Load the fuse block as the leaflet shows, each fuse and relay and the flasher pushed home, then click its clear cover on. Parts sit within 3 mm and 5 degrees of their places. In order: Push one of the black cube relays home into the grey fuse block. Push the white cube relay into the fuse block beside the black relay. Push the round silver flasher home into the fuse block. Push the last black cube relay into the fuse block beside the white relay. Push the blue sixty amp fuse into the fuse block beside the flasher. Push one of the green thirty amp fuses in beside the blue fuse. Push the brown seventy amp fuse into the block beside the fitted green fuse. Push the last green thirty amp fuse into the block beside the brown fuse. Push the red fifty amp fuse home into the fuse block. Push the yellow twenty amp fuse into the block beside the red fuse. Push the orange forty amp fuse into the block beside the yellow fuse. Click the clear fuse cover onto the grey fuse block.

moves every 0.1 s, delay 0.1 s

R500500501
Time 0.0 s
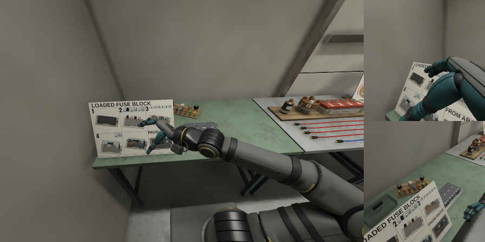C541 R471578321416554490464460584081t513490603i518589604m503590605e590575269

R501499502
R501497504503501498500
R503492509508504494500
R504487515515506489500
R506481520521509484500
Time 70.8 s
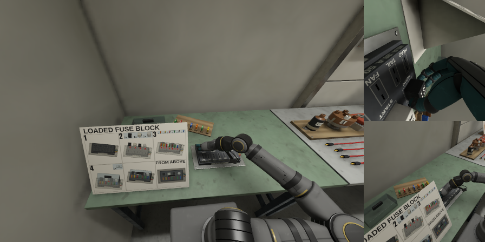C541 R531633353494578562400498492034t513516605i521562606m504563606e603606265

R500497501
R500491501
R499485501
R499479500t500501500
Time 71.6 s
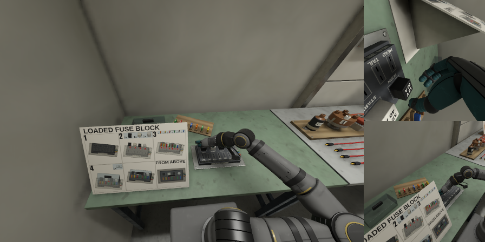C541 R530626353494578562400498492034t513516605i518563606m504562605e603603266

hold
R497497509499502500500t500503500i500496500m500497500
R495494519499504500500t500505500i500494500m500495500
R491494532498507500500t500505500i500494500m500495500
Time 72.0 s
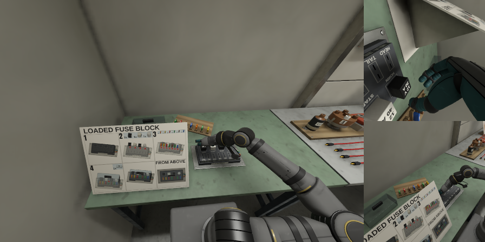C541 R530625355494579561400498493031t513518605i518561606m504561606e603603267

R488496542497509500500i500497499m500498499
R485499552497512499500t501513497i499491498m500495499
R483502558497514499500t500502500i500498500m500499500
R482505561497515499500t500507498i500495499m500497499e471473550
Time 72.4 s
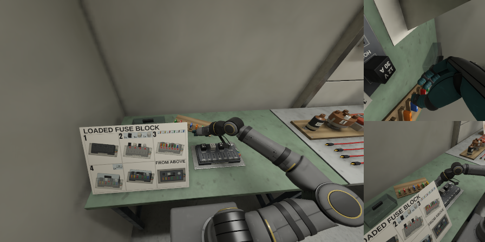C541 R526624370502581558400499505015t513526604i518553604m504556605e599593279

R482507562497514500500t499495501i500504501m500501500
R483508559497514500500
R485510554498513500500
R488511544499511500500
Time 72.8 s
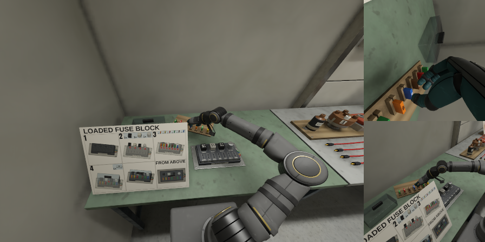C541 R520627391512584553402500522019t513524604i518555605m504556605e587586297

R491512533499508500500
R495509519
R498505508500502500500
hold
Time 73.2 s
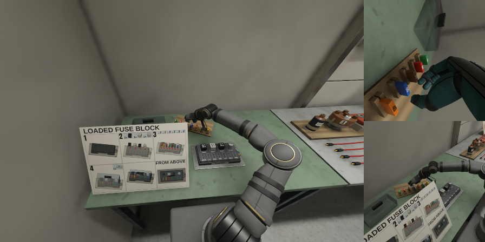C541 R517631402517585550405500531021t512523604i517556605m504556605e579585307

hold
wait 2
R501508501
R501517502
R500523502
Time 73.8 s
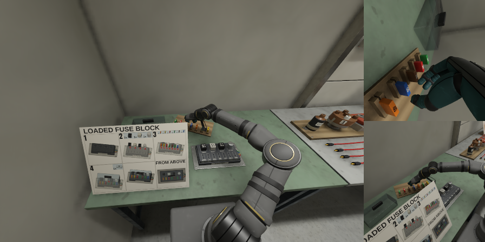C541 R517632402517585550405500531021t512523604i517556605m504556605e578585308

R500521501
R500514500
hold
R500502500
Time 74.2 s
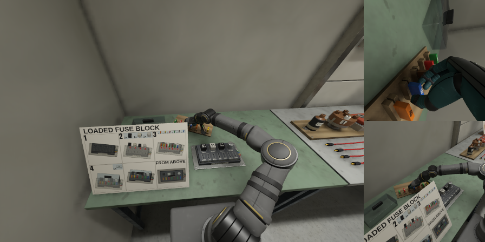C541 R517639403517585550405500531021t512523604i517556605m504556605e578586309

hold
hold
hold
Rt500503500i500497500m500498500
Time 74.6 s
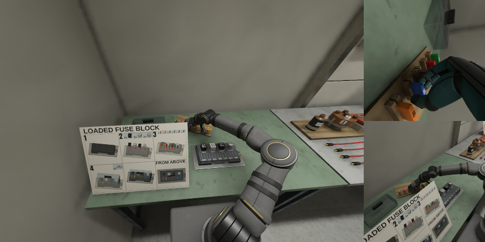C541 R517640403517585550405500531021t512523604i517556605m504556605e578587309

Rt500505500i500494500m500496500
hold
Rt500504500i500494499m500496500
Rt500504500i500494499m500496500
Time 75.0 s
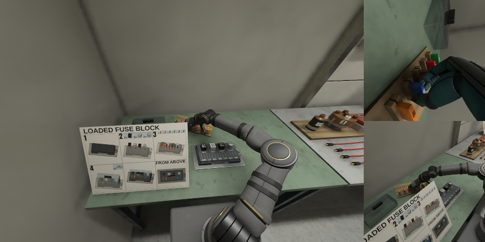C541 R517640403517585550405500531013t513526604i517551606m504553605e578587309

Rt500504500i500495500m500496500
Rt500502500i500501500m500496500
Rt500499500m500496500
hold
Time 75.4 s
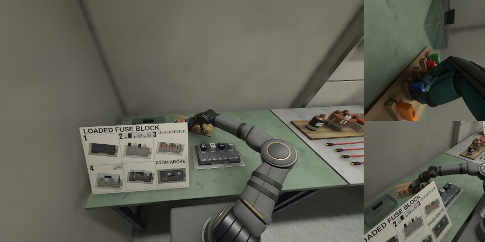C541 R517640403517585550405500531007t513529605i518548606m504548605e578587309

Rt501506498i500495499m500500499
Rt501511497i500492498m500500499
Rt501513496i500491498m500499499
R500498500m500497499
